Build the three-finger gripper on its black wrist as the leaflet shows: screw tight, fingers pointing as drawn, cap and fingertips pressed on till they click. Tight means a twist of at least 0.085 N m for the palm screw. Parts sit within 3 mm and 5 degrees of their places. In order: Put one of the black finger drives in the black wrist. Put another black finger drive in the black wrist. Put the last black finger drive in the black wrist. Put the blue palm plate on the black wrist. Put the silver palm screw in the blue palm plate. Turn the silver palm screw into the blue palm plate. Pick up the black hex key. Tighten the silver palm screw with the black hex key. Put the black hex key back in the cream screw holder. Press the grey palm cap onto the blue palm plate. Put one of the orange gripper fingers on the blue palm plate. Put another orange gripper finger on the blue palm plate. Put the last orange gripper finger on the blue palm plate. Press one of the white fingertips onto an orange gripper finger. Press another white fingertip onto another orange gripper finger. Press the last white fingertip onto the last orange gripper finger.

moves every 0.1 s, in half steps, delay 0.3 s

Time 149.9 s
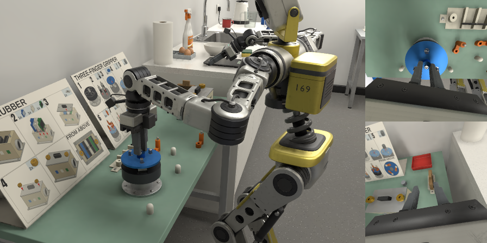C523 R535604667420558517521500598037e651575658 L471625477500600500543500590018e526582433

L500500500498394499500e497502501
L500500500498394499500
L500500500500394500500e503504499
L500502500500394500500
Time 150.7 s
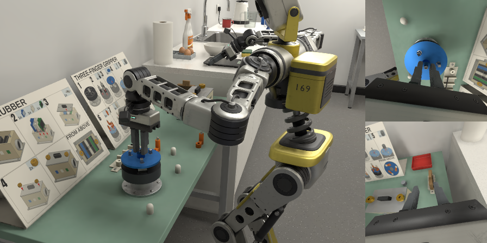C523 R535604667420558517521500598037e651575658 L471625477500600500415500552018e526582433

L500500500500396500500e500504500
L500500500500418500500
L500500500500458500500
hold
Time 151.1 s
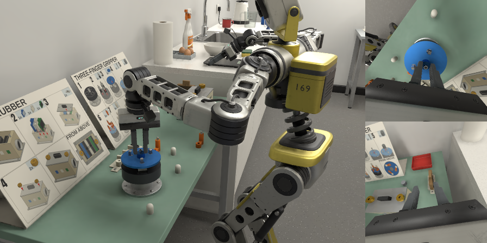C523 R535604667420558517521500598037e651575658 L471625477500600500405500469018e526582433

hold
L500500500500500500481
hold
hold
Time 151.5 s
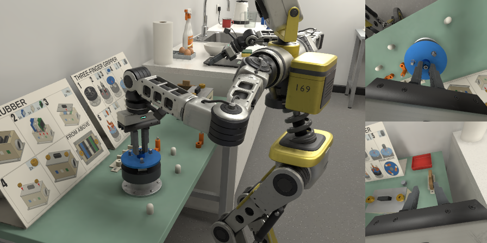C523 R535604667420558517521500598037e651575658 L471625477500600500418500443018e526583433

hold
L500500500500524500500
L500500500500566500500
L500500500500594500500e500500500
L500500500500604500500
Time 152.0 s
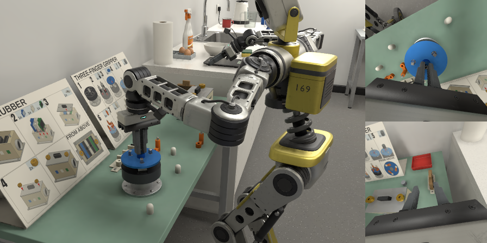C523 R535604667420558517521500598037e651575658 L471625477500600500418500443008e526583433

L500500500500606500500e500502500
L500500500500606500500
L500500500500606500500
L500500500500606500500e503502499
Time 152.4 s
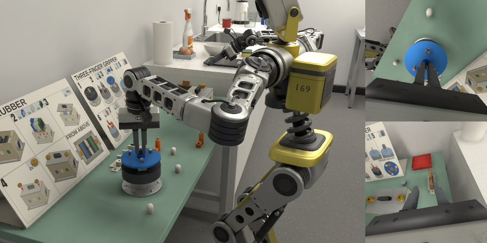C523 R535604667420558517521500598037e651575658 L471625477500600500400500499008e526582433

L500500500500606500500
L500500500500606500500
L500500500500606500500e500502500
L500500500500606500500
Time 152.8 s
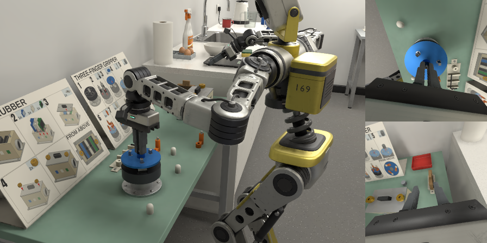C523 R535604667420558517521500598037e651575658 L471625477500600500429500570008e526582433

L500500500500606500500
L500500500500606500500e500500500
L500500500500606500500
L500500500500604500500
